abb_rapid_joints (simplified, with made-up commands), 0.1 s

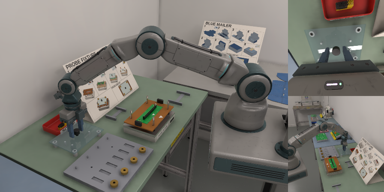R joints -9 64 1 61 -1 55 25, 717 115 51, 1 0 -100, -26 -97 0, 44. Torso joints 610. Base. Camera 204 920 725, 23 -84 -48, -97 -26 0
MoveAbsJ [-9.4,63.8,1.1,61.2,-1.3,54.6,25.5], v10, fine, tool0;
g_MoveTo 43.9;
Set_torso [610.3];
Set_base [0.0,0.0,0.0];

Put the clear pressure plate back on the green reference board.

MoveAbsJ [-9.4,63.9,1.1,61.1,-1.3,54.7,25.5], v10, fine, tool0;
g_MoveTo 17.9;
